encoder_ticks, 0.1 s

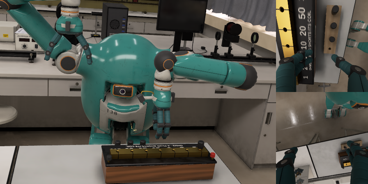R joints 23 136 51 116 -34 98 150, 308 -208 293, 0 0 -100, 0 100 0, 126, tips 0 -75 146, 12 74 147, -12 74 147. L joints 116 62 -63 114 -80 99 -90, 455 116 107, 2 1 -100, -98 -18 -2, 49, tips 0 34 145, 12 -32 146, -12 -33 146. Torso joints 348. Base. Camera 1522 -33 603, -94 6 -32, 3 100 9
2309,3593,2627,3364,1660,3158,3756,126,0,-75,146,12,74,147,-12,74,147,3363,2749,1328,3346,1141,3175,1024,49,0,34,145,12,-32,146,-12,-33,146,348,0,0,2048

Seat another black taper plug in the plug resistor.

2310,3592,2627,3364,1660,3158,3756,126,0,-75,146,12,74,147,-12,74,147,3359,2691,1316,3363,1131,3159,1093,50,0,34,146,12,-32,146,-12,-33,146,348,0,0,2048
